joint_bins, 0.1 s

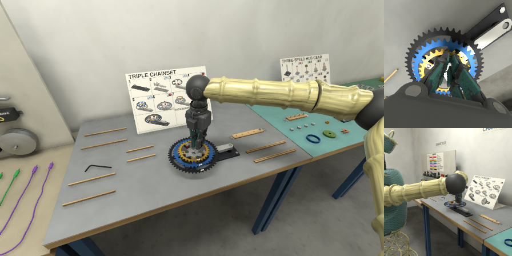R joints 103 30 86 110 -79 -89 -68, 653 10 936, 0 -1 -100, -55 -84 0, 8. Torso joints 520. Base. Camera 137 5 1384, 81 5 -59, 6 -100 0

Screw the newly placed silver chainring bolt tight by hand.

130 127 125 126 131 130 167 0 128 128 128 128
